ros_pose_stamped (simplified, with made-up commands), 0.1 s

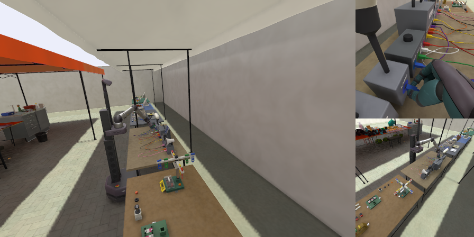R 598 309 55, 60 -2 -80, -3 -100 0, 0, tips 16 37 124, 16 58 125, 7 45 62, -10 43 56, -22 42 51. Base. Camera 266 -2136 882, 28 92 -27, 95 -31 -5
pose: {position: {x: 0.5983, y: 0.3093, z: 0.0549}, orientation: {x: 0.949, y: -0.012, z: 0.316, w: 0.005}}
gripper: {position: 0.0000}
thumb: {thumb_x: 0.0163, thumb_y: 0.0368, thumb_z: 0.1242}
index: {index_x: 0.0159, index_y: 0.0578, index_z: 0.1250}
middle: {middle_x: 0.0068, middle_y: 0.0451, middle_z: 0.0624}
ring: {ring_x: -0.0105, ring_y: 0.0427, ring_z: 0.0559}
little: {little_x: -0.0219, little_y: 0.0420, little_z: 0.0509}
base: {forward: 0.0000, left: 0.0000, turn_left: 0.000}

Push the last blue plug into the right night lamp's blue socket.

pose: {position: {x: 0.6041, y: 0.3093, z: 0.0550}, orientation: {x: 0.948, y: -0.012, z: 0.318, w: 0.004}}
thumb: {thumb_x: 0.0203, thumb_y: 0.0648, thumb_z: 0.1111}
index: {index_x: 0.0218, index_y: 0.0288, index_z: 0.1101}
middle: {middle_x: 0.0067, middle_y: 0.0451, middle_z: 0.0624}
ring: {ring_x: -0.0107, ring_y: 0.0430, ring_z: 0.0558}
little: {little_x: -0.0213, little_y: 0.0415, little_z: 0.0514}
base: {forward: 0.0001, left: 0.0000, turn_left: 0.000}
